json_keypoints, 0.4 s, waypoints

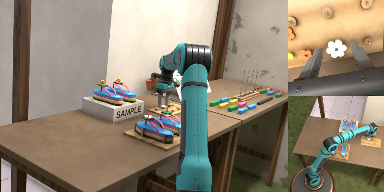R 798 -395 30, 0 0 -100, -33 94 0, 57. Camera -636 732 526, 80 -55 -25, -54 -83 11
{"arm": {"points": [798.2, -394.6, 150.4, 810.9, -430.8, 30.4, 785.4, -358.3, 30.4]}}

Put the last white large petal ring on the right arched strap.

{"arm": {"points": [798.5, -394.7, 148.8, 804.4, -412.0, 28.8, 792.5, -377.2, 28.9]}}
